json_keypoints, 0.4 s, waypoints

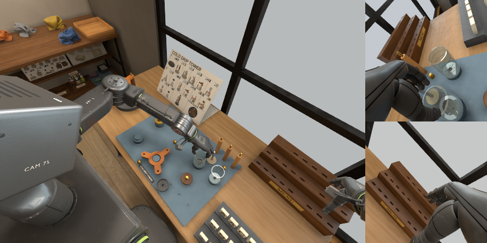R 519 -443 335, 0 0 -100, 100 0 0, 81, tips 13 -10 103, 18 89 104, 3 90 105, -11 90 102, -24 88 86. L 481 -48 128, 0 0 -100, -47 88 0, 42, tips 12 -12 104, 17 -66 105, 3 -66 105, -11 -67 102, -23 -69 92. Base. Camera 141 -205 820, 48 39 -78, 66 -75 3
{"right": {"points": [519.2, -442.8, 454.6, 468.6, -442.8, 334.7, 569.2, -442.9, 334.5], "thumb": [12.6, -10.4, 103.3], "index": [17.7, 89.0, 104.3], "middle": [3.3, 89.6, 105.3], "ring": [-10.5, 89.9, 102.2], "little": [-23.7, 87.8, 85.8]}, "left": {"points": [481.6, -47.8, 248.4, 466.5, -20.7, 128.4, 495.7, -75.7, 128.5], "thumb": [12.1, -11.5, 104.1], "index": [17.5, -66.5, 105.0], "middle": [2.9, -66.4, 105.2], "ring": [-10.8, -66.7, 102.2], "little": [-23.3, -68.9, 92.1]}, "base": [0.0, 0.0, 0.000]}

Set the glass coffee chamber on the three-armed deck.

{"right": {"points": [519.2, -442.7, 454.7, 468.6, -442.7, 334.8, 569.2, -442.7, 334.5]}, "left": {"points": [481.9, -46.6, 248.1, 462.2, -10.8, 128.1, 500.5, -82.9, 128.2], "thumb": [12.5, 1.2, 105.2], "index": [19.0, -79.9, 106.6], "middle": [4.0, -77.6, 106.2], "ring": [-9.8, -46.6, 89.7], "little": [-21.3, -55.4, 88.6]}, "base": [0.0, -0.2, 0.000]}
